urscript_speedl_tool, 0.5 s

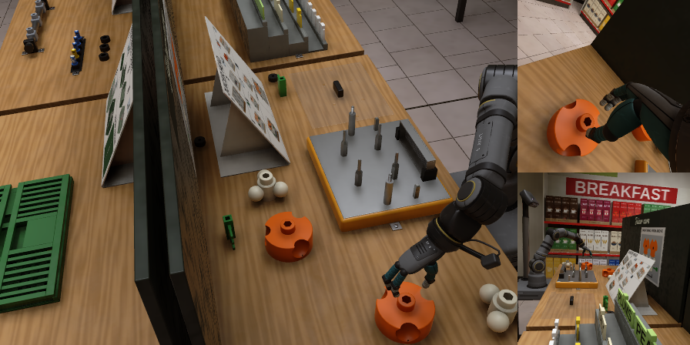R 219 836 580, 0 100 0, -98 1 -19, 46, tips 12 10 105, 18 69 106, 3 69 105. Base. Camera 949, -5 67 74, 100 8 0

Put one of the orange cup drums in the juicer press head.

speedl(in_tool([-0.001, 0.000, 0.056, 0.00, 0.00, 0.00]), a=5)
rq_move(114)
set_thumb([0.002, 0.000, 0.000])
set_index([0.000, -0.004, 0.000])
set_middle([0.000, 0.000, 0.000])
set_base([0.000, 0.000, 0.000])
